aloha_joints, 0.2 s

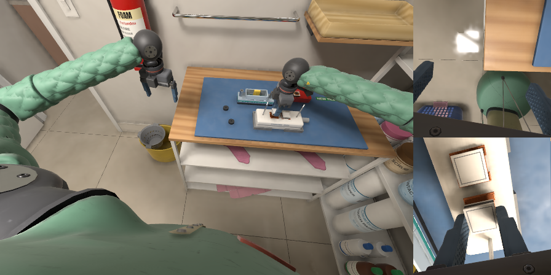R joints 72 39 -87 101 -105 85 -39, 765 -123 99, 0 0 -100, -98 -20 0, 33. L joints 41 64 -43 125 74 -102 51, 608 360 197, 0 0 -100, 0 -100 0, 110. Torso joints 766. Base. Camera 133 23 694, 54 17 -82, 29 -96 0
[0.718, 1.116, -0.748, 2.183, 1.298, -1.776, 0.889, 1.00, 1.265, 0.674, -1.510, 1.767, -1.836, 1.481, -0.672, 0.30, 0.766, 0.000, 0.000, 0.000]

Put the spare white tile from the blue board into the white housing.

[0.717, 1.116, -0.748, 2.182, 1.298, -1.776, 0.889, 1.00, 1.259, 0.667, -1.517, 1.760, -1.848, 1.479, -0.669, 0.25, 0.766, 0.000, 0.000, 0.000]
